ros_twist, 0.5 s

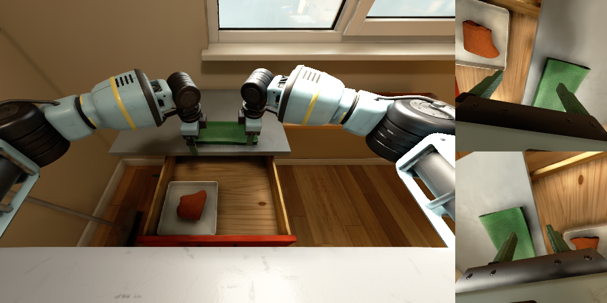R 587 -80 229, 13 -1 -99, -99 3 -13, 60. L 570 112 228, 12 0 -99, 99 -2 12, 110. Base. Head 0 52. Camera 176 0 654, 62 0 -79, 0 -100 0

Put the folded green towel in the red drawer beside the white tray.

right_twist: {linear: {x: 0.074, y: -0.002, z: -0.027}, angular: {x: 0.00, y: 0.00, z: 0.00}}
right_gripper: {position: 0.060}
left_twist: {linear: {x: 0.107, y: -0.006, z: -0.025}, angular: {x: 0.00, y: 0.00, z: 0.00}}
left_gripper: {position: 0.110}
cmd_vel: {linear: {x: 0.000, y: 0.000}, angular: {z: 0.000}}
head: {pan: 0.00, tilt: 0.00}
